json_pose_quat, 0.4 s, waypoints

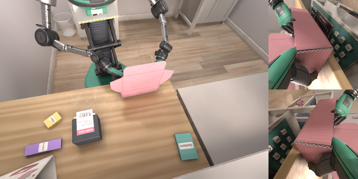R 557 -20 769, 69 -16 -71, 22 98 0, 5, tips 13 34 124, 20 54 124, 4 56 124, -13 56 122, -27 56 110. L 589 201 772, 71 -2 -70, 3 100 0, 5, tips 13 -38 123, 21 -58 124, 4 -60 124, -13 -60 121, -28 -59 109. Base. Camera 980 -136 1447, -48 24 -84, 37 93 5
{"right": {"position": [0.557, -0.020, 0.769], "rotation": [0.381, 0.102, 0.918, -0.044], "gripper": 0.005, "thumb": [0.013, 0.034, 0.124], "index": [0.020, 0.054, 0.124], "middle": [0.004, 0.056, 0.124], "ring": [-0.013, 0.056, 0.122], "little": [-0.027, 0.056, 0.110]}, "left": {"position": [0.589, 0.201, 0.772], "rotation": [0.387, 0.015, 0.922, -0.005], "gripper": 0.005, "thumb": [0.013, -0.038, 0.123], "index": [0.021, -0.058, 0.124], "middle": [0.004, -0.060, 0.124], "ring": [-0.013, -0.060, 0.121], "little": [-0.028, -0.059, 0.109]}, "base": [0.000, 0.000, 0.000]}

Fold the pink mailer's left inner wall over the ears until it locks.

{"right": {"position": [0.602, -0.027, 0.769], "rotation": [0.383, 0.117, 0.915, -0.045], "gripper": 0.000, "thumb": [0.016, 0.049, 0.119], "index": [0.020, 0.048, 0.122], "middle": [0.004, 0.054, 0.123], "ring": [-0.012, 0.054, 0.121], "little": [-0.027, 0.054, 0.109]}, "left": {"position": [0.640, 0.193, 0.772], "rotation": [0.404, 0.018, 0.915, -0.008], "gripper": 0.000, "thumb": [0.017, -0.050, 0.119], "index": [0.021, -0.052, 0.122], "middle": [0.004, -0.057, 0.123], "ring": [-0.013, -0.058, 0.121], "little": [-0.028, -0.057, 0.109]}}
